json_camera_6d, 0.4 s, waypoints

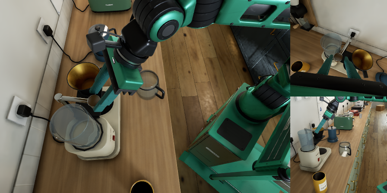R -133 6 450, -57 54 63, -32 -84 43, 48. Camera 697, -2 -45 -89
{"arm": {"position": [-0.133, 0.006, 0.450], "rotation": [-0.758, -0.043, -0.651, -0.322, -0.843, 0.430], "gripper": 0.048}}

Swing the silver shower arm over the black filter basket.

{"arm": {"position": [-0.146, -0.026, 0.477], "rotation": [-0.725, 0.022, -0.688, -0.422, -0.804, 0.418], "gripper": 0.040}}
